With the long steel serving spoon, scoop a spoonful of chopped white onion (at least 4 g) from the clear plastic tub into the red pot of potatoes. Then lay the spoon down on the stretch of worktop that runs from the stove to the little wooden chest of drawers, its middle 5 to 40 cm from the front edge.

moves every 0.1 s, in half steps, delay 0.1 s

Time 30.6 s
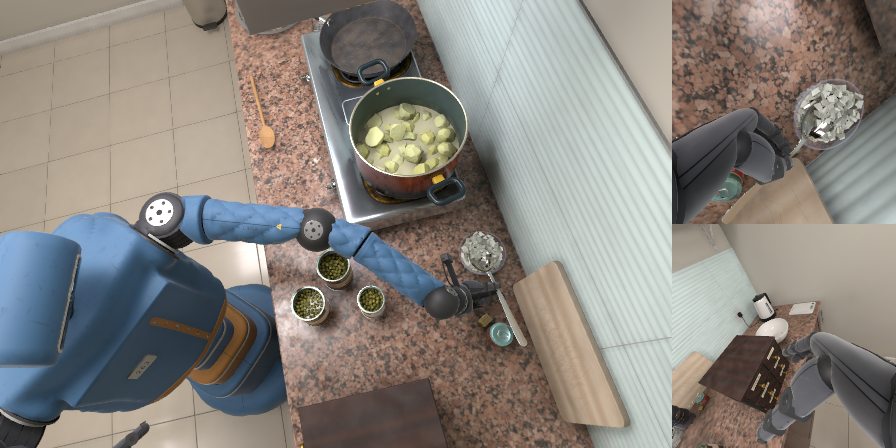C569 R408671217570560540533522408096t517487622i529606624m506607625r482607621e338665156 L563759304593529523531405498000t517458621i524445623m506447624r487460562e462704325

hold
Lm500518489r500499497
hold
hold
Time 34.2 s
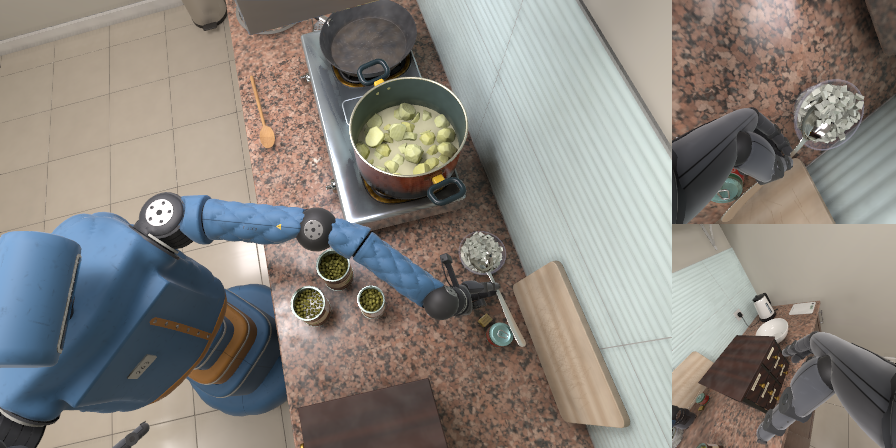C569 R408671217570560540533522408096t517487622i529606624m506607625r482607621e338665156 L563759304593529523531405498000t517458622i524445623m506447624r486457556e462704325

L495492504501500497500
L494488506504500494500
L492484507506500494500
L492480507509500495500
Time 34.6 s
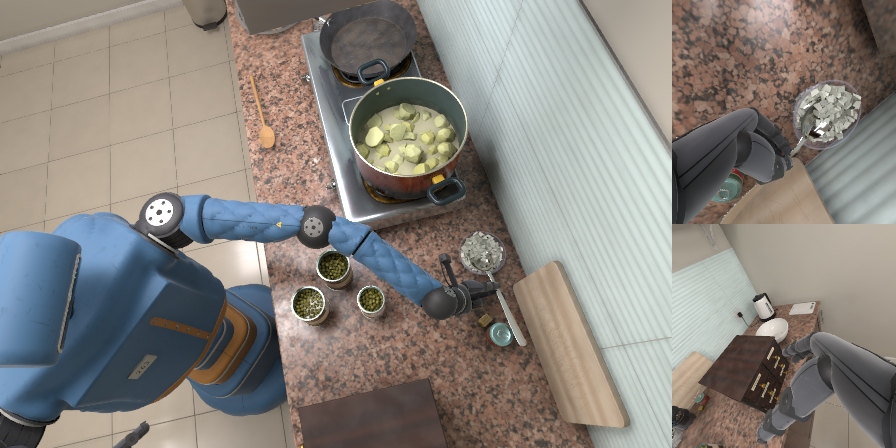C569 R408671217570560540533522408096t517487622i529606624m506607625r482607621e338665156 L562758304594527523529404496000t517458622i524444623m506447624r486457556e463703327

L493476504513502494500i499515493
L491472505515504495500
L490470503516504499500
L488468502515506501500i499517492m500515490
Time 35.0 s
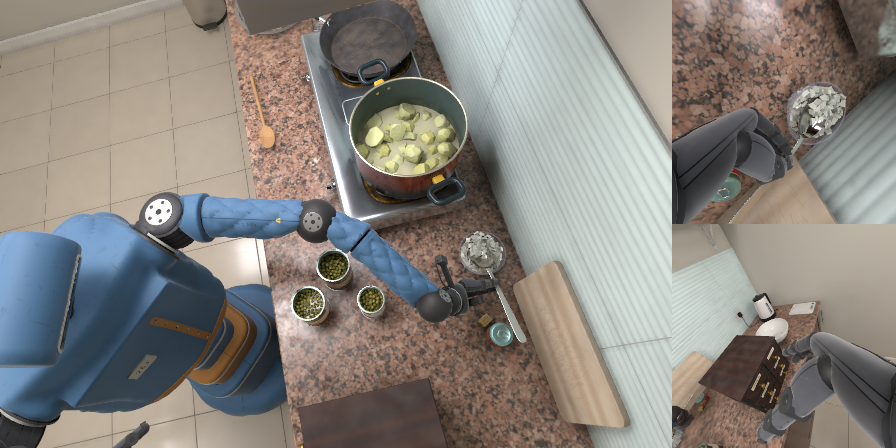C569 R408671217570560540533522408096t517487622i529606624m506607625r482607621e338665156 L561754305595521523525404487000t518458622i524444624m506449623r486457556e463700329

L487468498516510503500
L488464502516512503500
L490460503516516503500
L494456506513518502500
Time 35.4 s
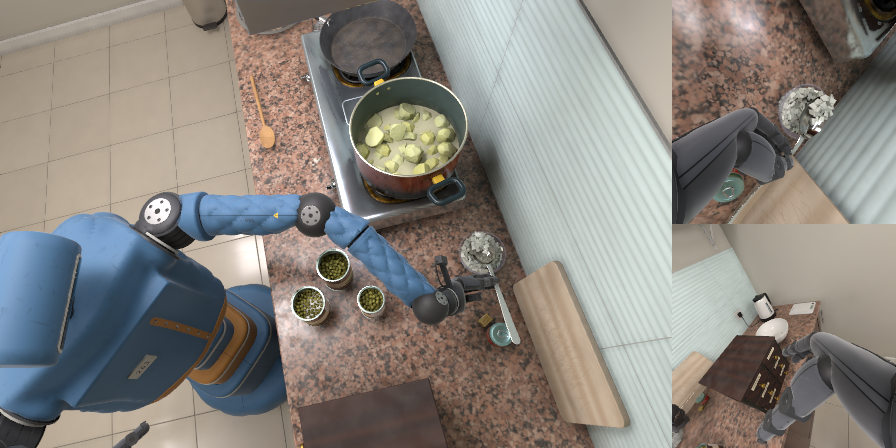C569 R408671217570560540533522408096t517487622i529606624m506607625r482607621e338665156 L560747305596521519525407474000t518458622i524444624m506449623r486457556e463696331

L494458508511518501500
L496466506509514501500
L497476503506510500500
hold
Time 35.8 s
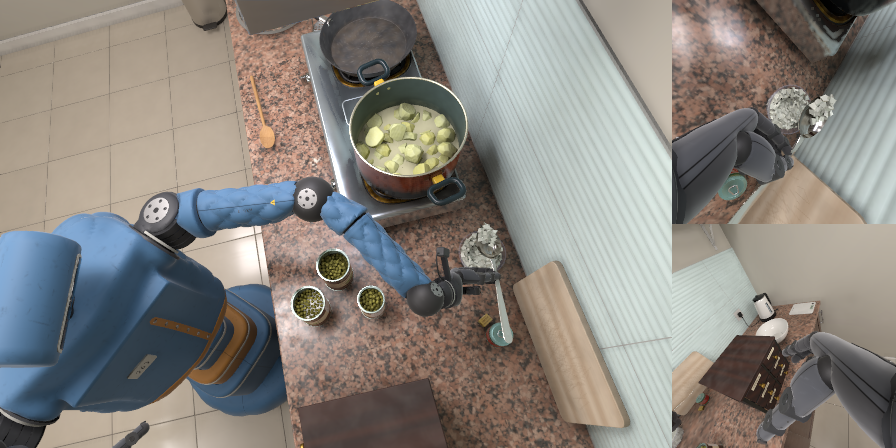C569 R408671217570560540533522408096t517487622i529606624m506607625r482607621e338665156 L559739306597521509523410463000t518458622i524444624m506449623r486457556e462691337

hold
hold
hold
hold
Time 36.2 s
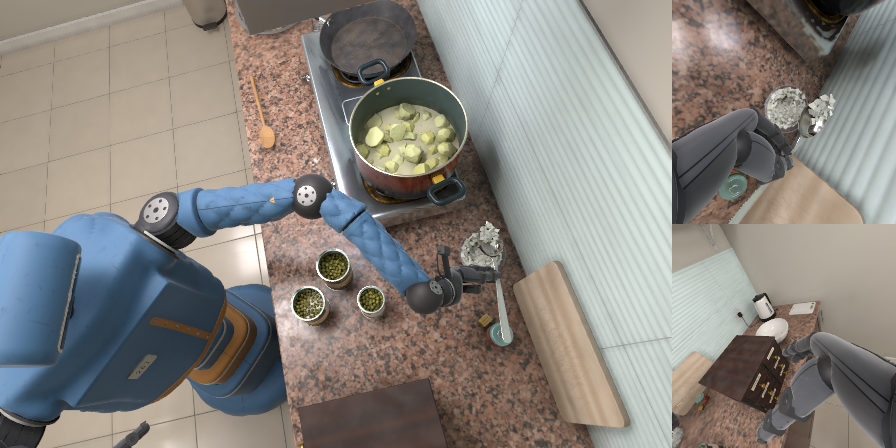C569 R408671217570560540533522408096t517487622i529606624m506607625r482607621e338665156 L559739306598521507522410462000t518458622i524444624m506449623r486457556e462691338

L496492499504500499500t503472485m500514491
L496488499506500498500
L496484499510502497500
L494480500513502496500
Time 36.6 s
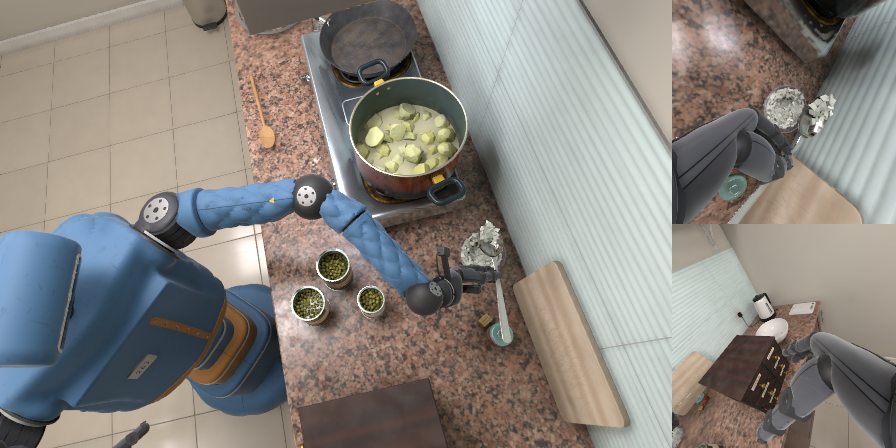C569 R408671217570560540533522408096t517487622i529606624m506607625r482607621e338665156 L559738306598520507521411460000t518458622i524444624m506449623r486457556e462690338

L493476498515500495500
L492472496517500494500e498486480
L486462496515500495500
L481452494511502496500
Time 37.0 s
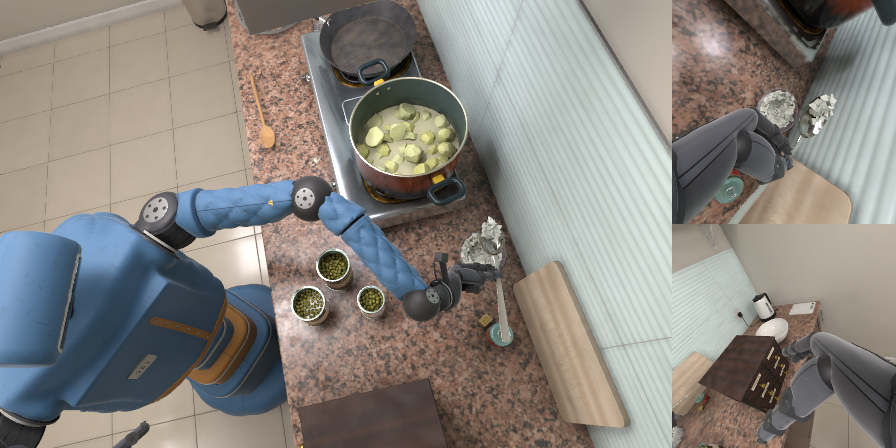C569 R408671217570560540533522408096t517487622i529606624m506607625r482607621e339665156 L558733306598516508518415450000t518458622i524444624m506448623r486457556e462688336

L474444492508502498500
L467436490
L465432488
L465430488
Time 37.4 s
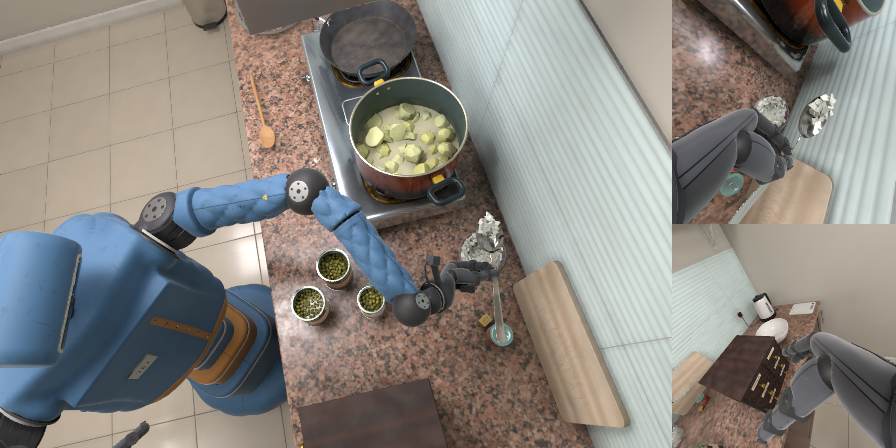C569 R408671217570560540533522408096t517487622i529606624m506607625r482607621e339665156 L553722304599514508516418445000t518458622i524444624m506449623r486457556e461682338

L463432491500500500500
L463434495500502500500
L462438506
L460444519
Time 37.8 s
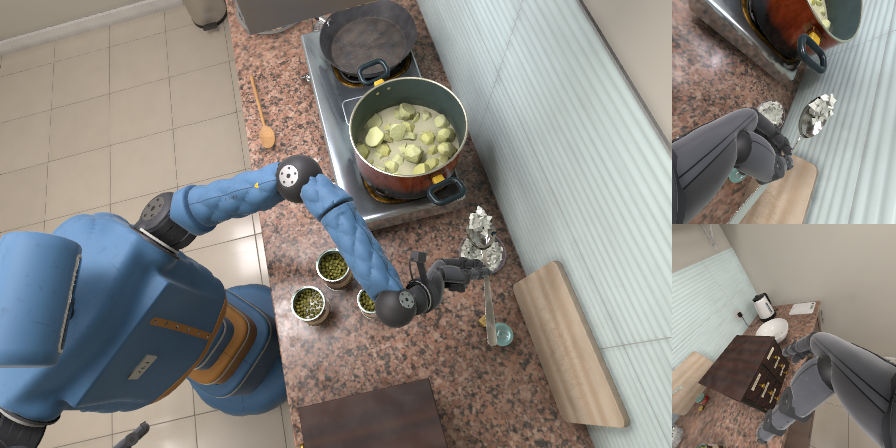C569 R408671217570560540533522408096t517487622i529606624m506607625r482607621e339665156 L546708302599514507515418445000t518458622i524444624m506449623r486457556e458675342

L459452534500498500500e483476539
L455458544e482480548
L455460548e480488555
L455460550e480494555
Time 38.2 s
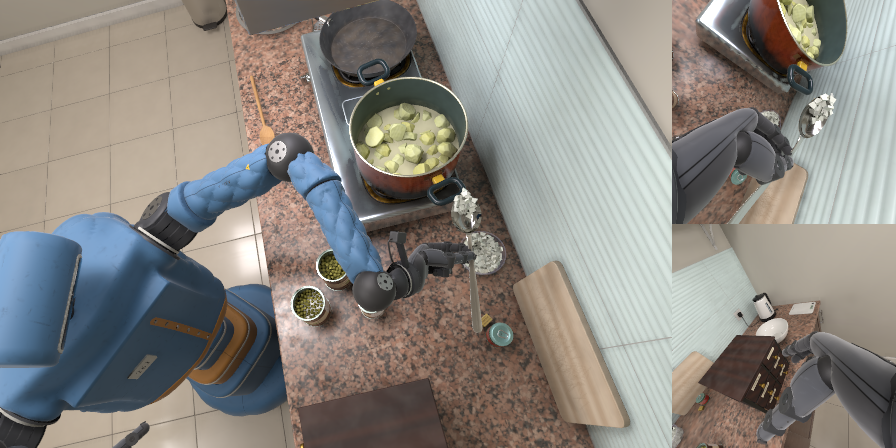C569 R408671217570560540533522408096t517487622i529606624m506607625r482607621e339665156 L537697308599514507516418445000t518458622i524444624m506449623r486457556e454670351

L456462552500498500500e479498553
L456462552e477498552
L457470554500498500500
L458478558t502472485i499518491m500514492
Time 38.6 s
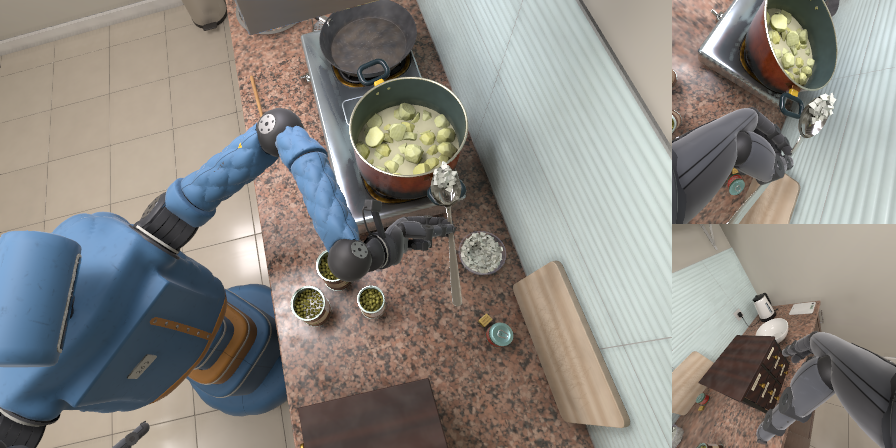C569 R408671217570560540533522408096t517487622i529606624m506607625r482607621e338665156 L528690319599514508516418445000t518458622i524444624m506449623r486457556e449669364

L459488562500498500500
L462496565
L463500567
L463502567500498500500
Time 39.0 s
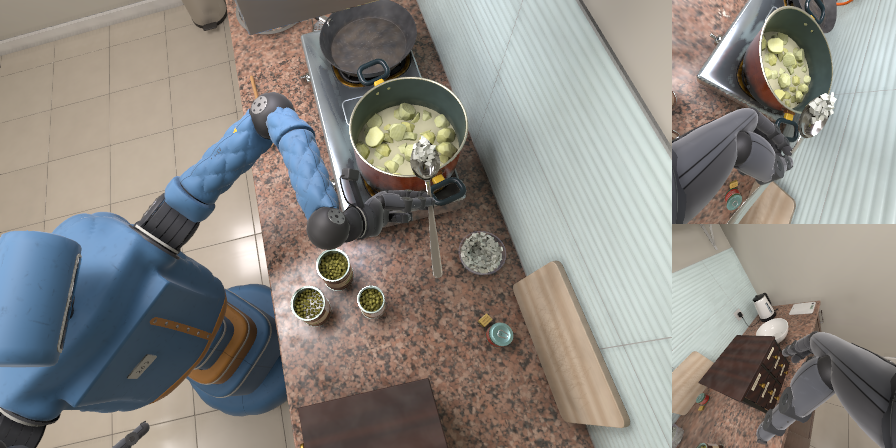C569 R408671217570560540533522408096t517487622i529606624m506607625r482607621e339665156 L519687333599514508516418446000t517458622i524444623m506448623r486457556e443674378

L463502567
L464502564
L467498561494498500500
L471494554485498499500
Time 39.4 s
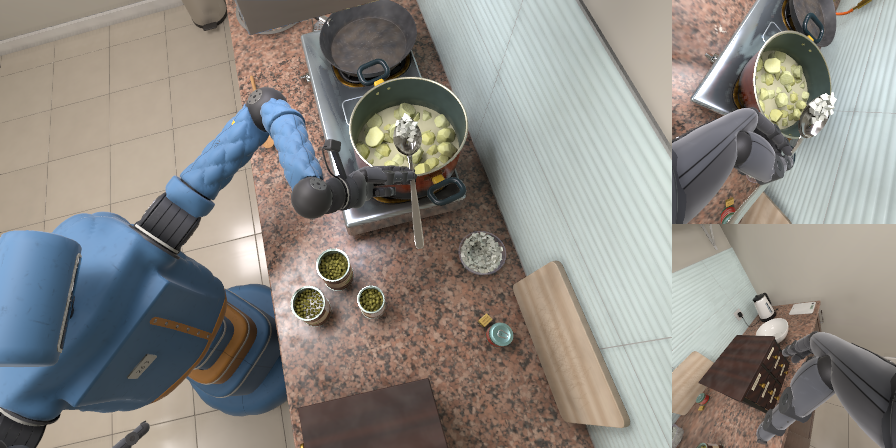C569 R408671217570560540533522408096t517487622i529606624m506607625r482607621e339665156 L511689347599514509517418446000t517458622i524444623m506448623r486457556e436686390

L478488543472498499500
L487484530461500498500
L492480521451500497500
L495476518446500496500
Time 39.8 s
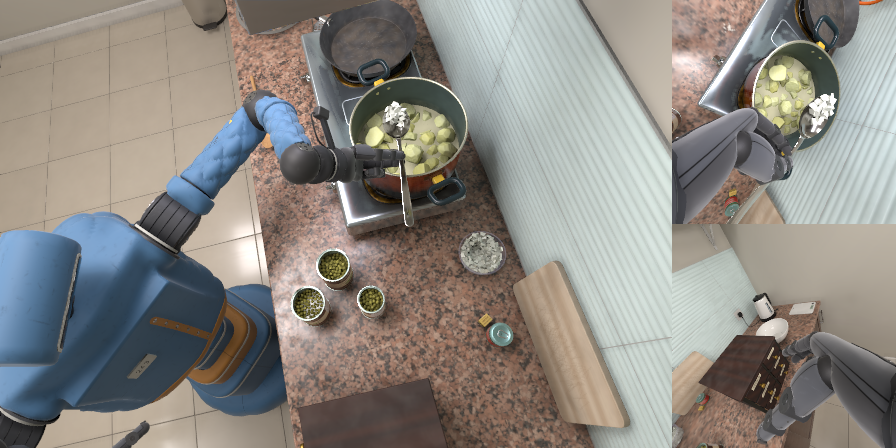C569 R408671217570560540533522408096t517487622i529606624m506607625r482607621e339665156 L507687357599515506516408464000t517458622i524444623m506448623r486457556e430695396

L495474518444500497500
Re499502498 L495476516444500497500e479516513
L495478518444500497500
L495482523444500497500
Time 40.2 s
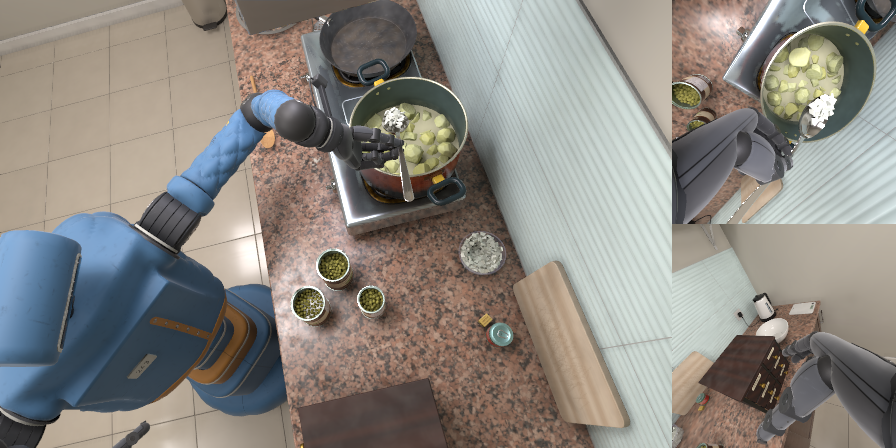C569 R408671217570560540533522408096t517487622i529606624m506607625r482607621e339665156 L507682361599513500513401505000t517458622i524444623m506448623r486457556e426701399

L495486531442500498500
L495496537444500497500
L495502544444500495500
L495506548444500497500
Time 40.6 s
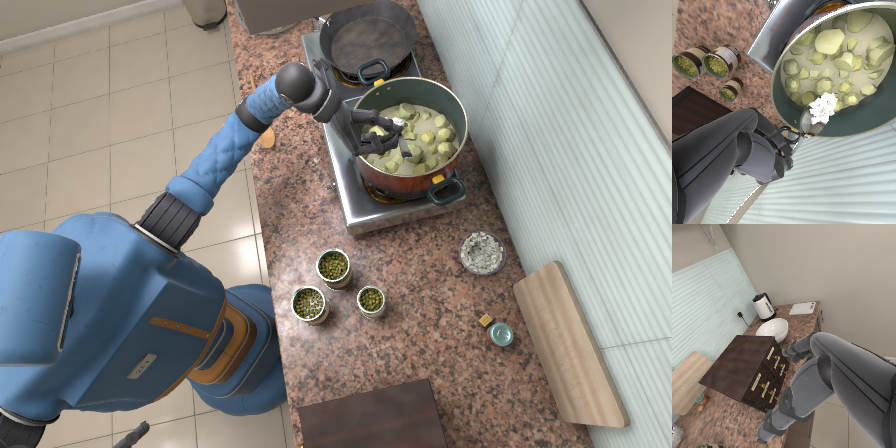C569 R408671217570560540533522408096t517487622i529606624m506607625r482607621e338665156 L506681367599510495511412546000t517458622i524444623m506448623r486457556e420708402

L495508548444500497500e461542510
L495508548444500497500e461540509
L493508549444500497500e466540505
L494506546444500495500e469538502
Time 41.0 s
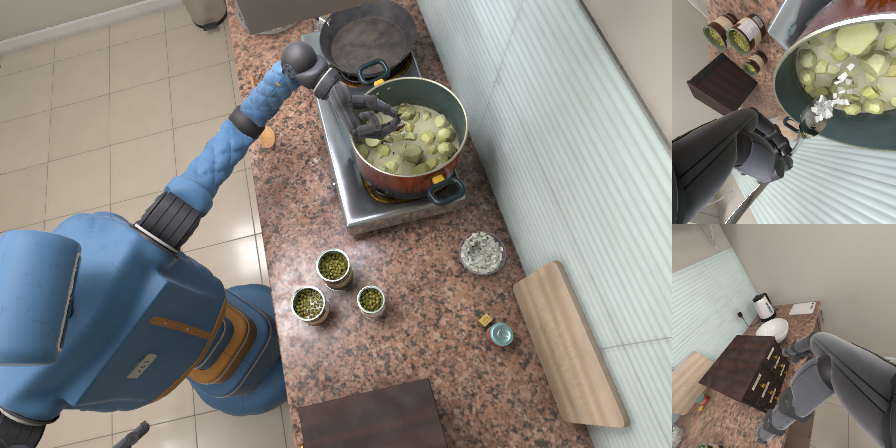C569 R408671217570560540533522408096t517487622i529606624m506607625r482607621e338665156 L506683378600505492509439579000t517458622i524444623m506448624r486457556e412718404

L494506546446500496500e471532501
L493506544449500498500e478532497
L495506535457500497500e480524498
L497504524470500497500e482512502
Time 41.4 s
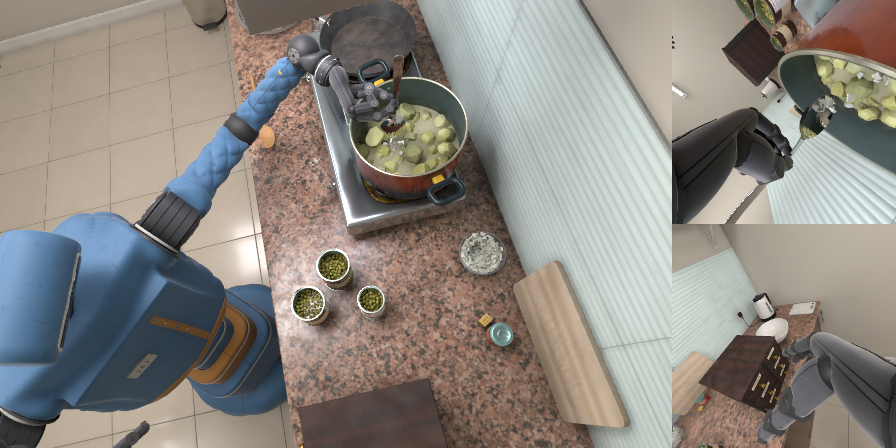C569 R408671217570560540533522408096t517487622i529606624m506607625r482607621e338665156 L505685388600499491508476597000t517458622i524444623m506448624r486457556e406726404

L496500514483500499500e490504501
L496496506491500499500t503473486e496504499
L496496501
hold
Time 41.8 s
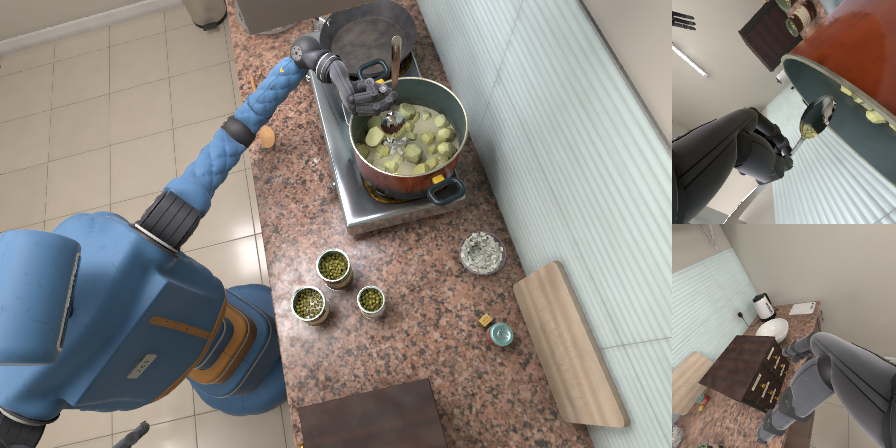C569 R408671217570560540533522408096t517487622i529606624m506607625r482607621e338665156 L505685392600496492508492599000t517458622i524445623m506448624r486457556e403728404

hold
hold
hold
hold
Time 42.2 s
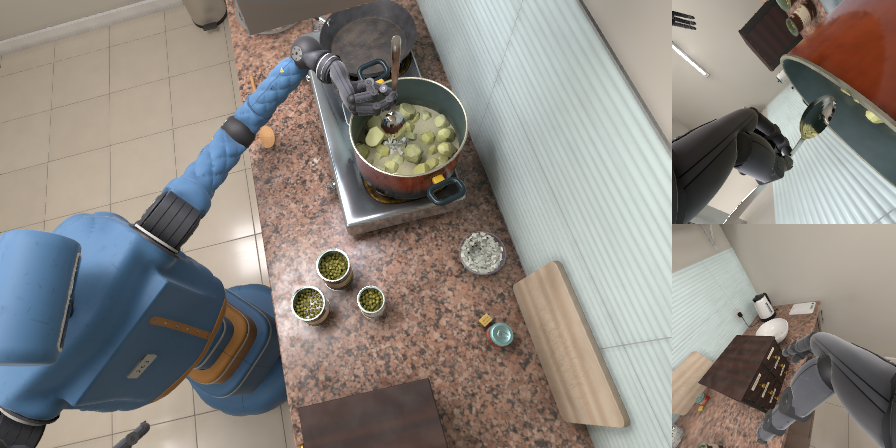C569 R408671217570560540533522408096t517487622i529606624m506607625r482607621e338665156 L505686392600496492508492599000t517459622i524445623m506448624r486457556e403728404

L497494497
hold
hold
hold
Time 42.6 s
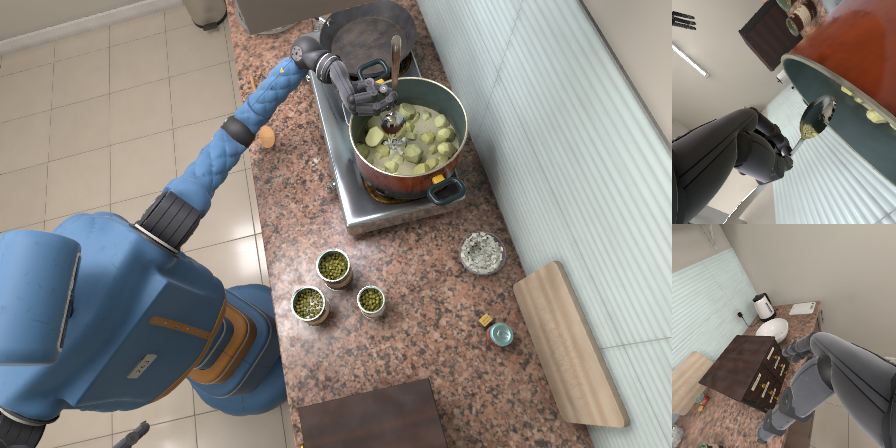C569 R408671217570560540533522408096t517487622i529606624m506607625r482607621e338665156 L505685392600496492508492599000t517459622i524445623m506448624r486457556e403728404

hold
hold
hold
hold
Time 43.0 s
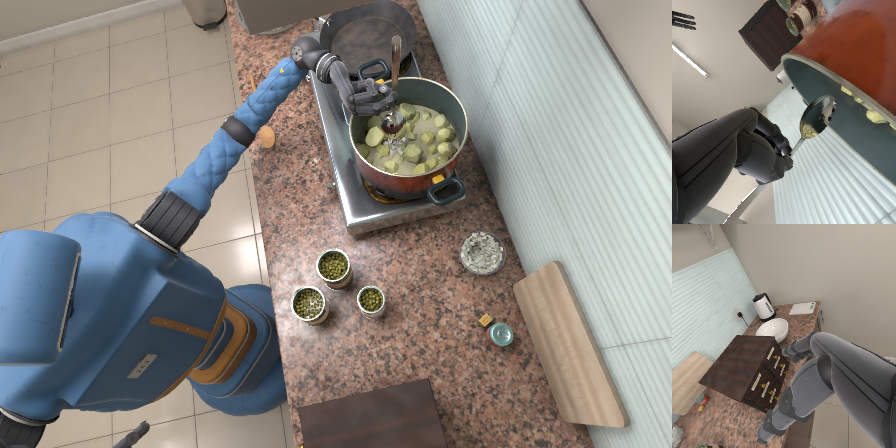C569 R408671217570560540533522408096t517487622i529606624m506607625r482607621e338665156 L505685392600496492508492599000t517459622i524445623m506448624r486457556e403728404

hold
L496492489508500499500
L497484478517500501500
L497472459532500500500
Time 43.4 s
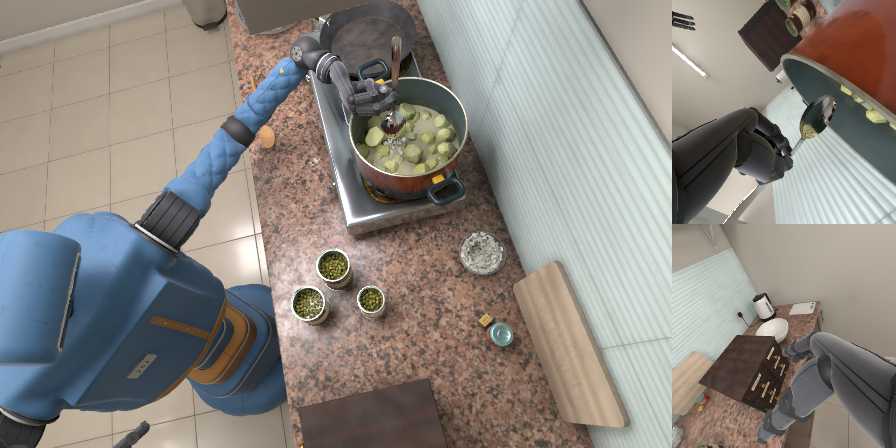C569 R408671217570560540533522408096t517487622i529606624m506607625r482607621e338665156 L505685391600497491508490599000t517459622i524445623m506448624r486457556e403727404

L499466444546500500500
L499458433556502499500e533446504
L500456429561502499500e546440498
L499456427561502499500e550438492
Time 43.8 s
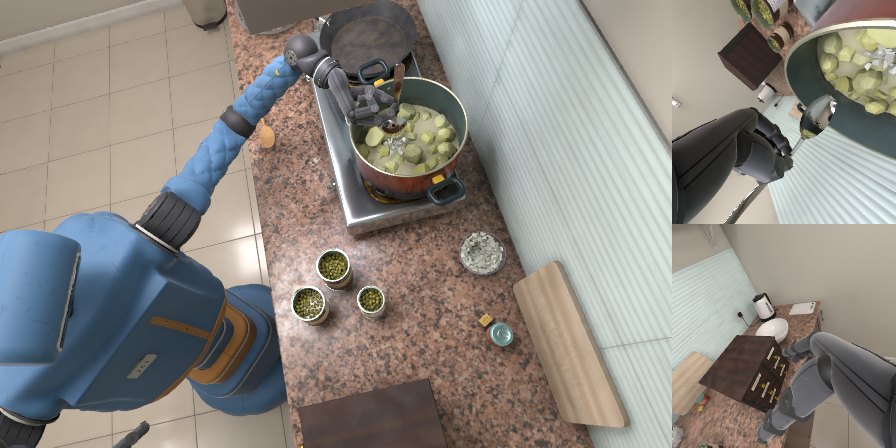C569 R408671217570560540533522408096t517487622i529606624m506607625r482607621e338665156 L506679380600500490509459591000t517459622i524445623m506448624r486457556e407718406

L496460423558504498500
L490472419554512499500
L483488415551524500500
L475504409547534502500
